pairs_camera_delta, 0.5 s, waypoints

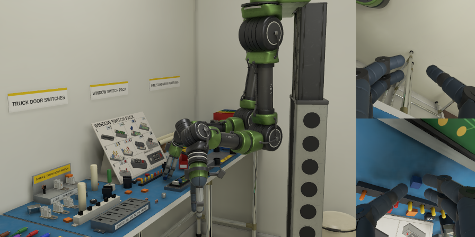R -51 248 1766, -33 94 10, 11 15 -98, 20, tips 0 -19 145, 12 18 146, -12 19 147. L 63 285 1216, 1 99 16, 5 16 -99, 29, tips 0 24 145, 12 -23 146, -12 -23 146. Base. Camera 545, -1 -99 -16

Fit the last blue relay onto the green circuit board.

R: position x=-12 y=-13 z=-3 rotation rx=-9.5 ry=-31.0 rz=-11.5 grip=-1 thumb thumb_x=+0 thumb_y=+0 thumb_z=+1 index index_x=+0 index_y=+0 index_z=+1 middle middle_x=+0 middle_y=+0 middle_z=+1 | L: position x=+0 y=+0 z=+0 thumb thumb_x=+0 thumb_y=+0 thumb_z=+0 index index_x=+0 index_y=+0 index_z=+0 middle middle_x=+0 middle_y=+0 middle_z=+0 | base forward=+0 left=+0 turn_left=+0.0
